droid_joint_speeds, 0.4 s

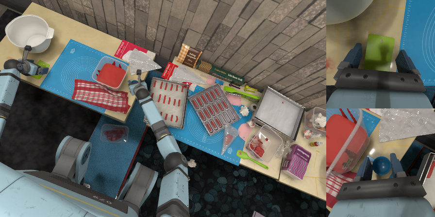R joints 39 2 -63 53 -151 27 9, 694 72 47, 56 49 -67, 66 -75 -1, 47. L joints 5 27 14 72 41 -56 149, 559 615 25, 53 -5 -85, -8 -100 0, 86. Torso joints 6. Camera 244 -109 1164, 31 -3 -95, 36 -92 15

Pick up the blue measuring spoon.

[0.01, 0.46, -0.08, 0.64, 0.39, 0.20, -0.25, 0.54, -0.04, 0.08, 0.04, 0.36, -0.02, -0.30, 0.18, 0.08, 0.001]
